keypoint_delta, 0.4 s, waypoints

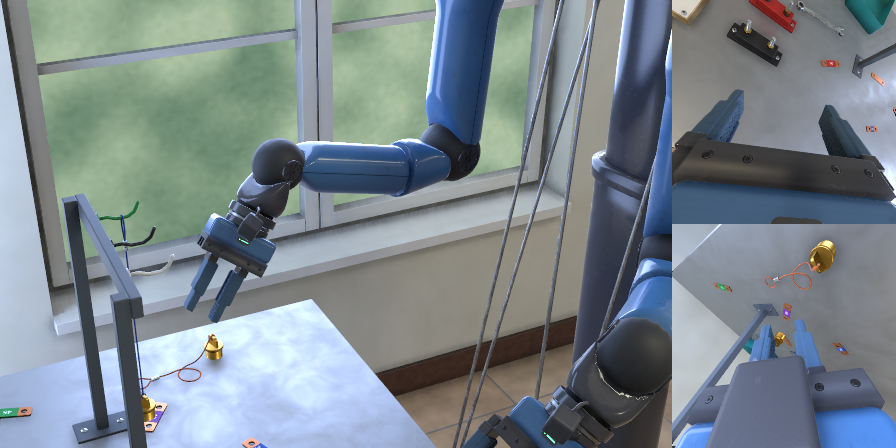R -188 738 1167, -47 78 -42, 83 55 8, 28. L 143 721 742, -67 70 -26, -60 -28 75, 94. Base. Camera 849, 0 46 89, 100 1 0

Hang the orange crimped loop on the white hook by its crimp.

R462493483534527501518521547 L501500500 B500500500
